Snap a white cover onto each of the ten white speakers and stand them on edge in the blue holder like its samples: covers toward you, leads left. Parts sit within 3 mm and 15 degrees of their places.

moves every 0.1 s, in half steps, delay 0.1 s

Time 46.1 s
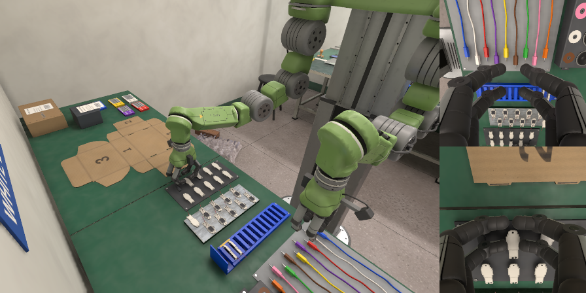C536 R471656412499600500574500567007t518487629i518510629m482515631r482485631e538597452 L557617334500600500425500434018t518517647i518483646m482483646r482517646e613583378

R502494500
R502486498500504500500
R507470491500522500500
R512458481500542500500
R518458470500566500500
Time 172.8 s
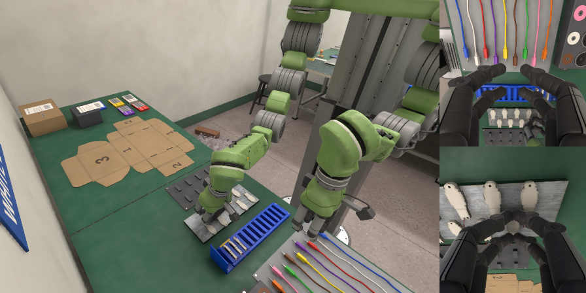C536 R496650368482596521424500435000t518494647i518507647m482507647r482494647e545601421 L557617333500600500425499434018t518517646i518483647m482484646r482517646e614580379

R488498517t500505498i500493497
R488500519t500507497i500490496m500492497r500508497
R492498515t500511495i500484492m500486493r500514493
R497496510t500513493i500481490m500483491r500517491
R499490504t500513494
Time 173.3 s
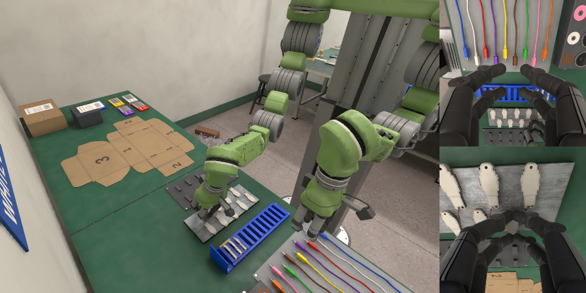C536 R493650371482596521424500435000t519495647i518506647m482506646r482495646e544602423 L557617333500600500425499434018t518517646i518483647m482484646r482517646e614580379

R499484504t500510495i500485492m500486493r500514493
R495482509t500499498i500496496m500497497r500502497
R488486519t500488500i500509499m500510500r500490500
R480494528t500485500i500514500m500515500r500485500
R478500531m500513501r500487501
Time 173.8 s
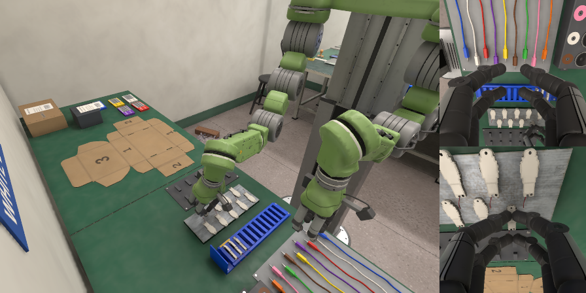C536 R491647374482596521424500435003t519489646i518509645m482509645r482491645e544602424 L557617333500600500425499434018t518517646i518483647m482484646r482517646e614580379

R476502533
R478502529
R483502522
R490502515
hold
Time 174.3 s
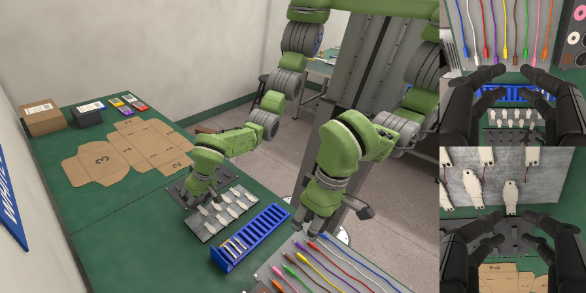C536 R485648381482596521424500435024t519480646i518520646m482520646r482480646e541604428 L557617333500600500425499434018t518517646i518483647m482484646r482517646e614580379

hold
hold
R502508502
R501516504
R503516504
